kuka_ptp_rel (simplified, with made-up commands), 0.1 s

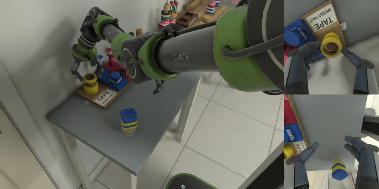R joints -23 -12 122 -16 -73 -157, 424 -107 112, 0 0 -100, -100 1 0, 66, tips 0 -42 145, 12 41 147, -12 41 147. L joints -31 45 40 -40 -86 -86, 659 -38 96, 0 0 -100, 50 86 0, 50, tips 0 33 145, 12 -35 147, -12 -34 147. Torso joints 748. Base. Camera 144 424 689, 34 -60 -72, -85 -52 3

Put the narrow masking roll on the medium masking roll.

R: GRIP(65.9)
L: PTP_REL {A1 0.07, A2 0.13, A3 -0.41, A4 -0.01, A5 0.26, A6 0.13}
L: GRIP(35.7)
